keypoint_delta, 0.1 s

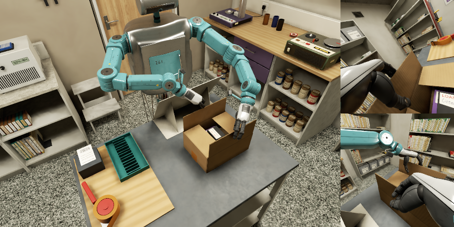R 101 731 840, 33 81 48, 72 11 -69, 8, tips 15 36 124, 21 59 126, 4 58 125. L 251 766 653, -24 93 -29, 19 34 92, 65, tips 15 -7 125, 21 -87 125, 4 -87 125. Base. Camera 972, -5 69 72, 100 7 0

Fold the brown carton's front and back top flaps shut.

R518506486497497506503498500t501501500m500501501 L492508514502502503501498495t500500500i500500500m500501500 B500500500
